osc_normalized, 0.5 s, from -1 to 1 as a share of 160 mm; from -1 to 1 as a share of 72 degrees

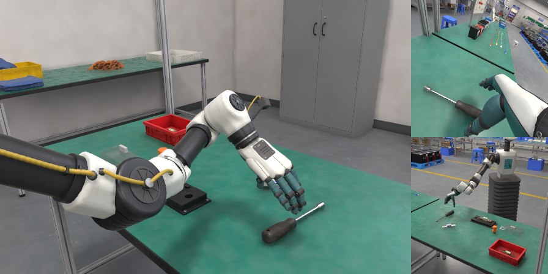R 408 -674 112, 16 -18 -97, -73 -68 0, 96, tips 15 -11 123, 21 102 125, 4 105 125, -13 106 122, -28 104 103. Base. Camera -294 -554 513, 93 6 -35, 4 -100 -4

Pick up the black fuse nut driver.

[-0.005, -0.021, -0.428, 0.000, 0.000, 0.000, -0.17, 0.001, 0.109, 0.002, -0.003, -0.127, 0.004, 0.000, -0.136, 0.000, 0.000, -0.123, 0.000, 0.002, -0.124, 0.037, 0.000, 0.000, 0.000]
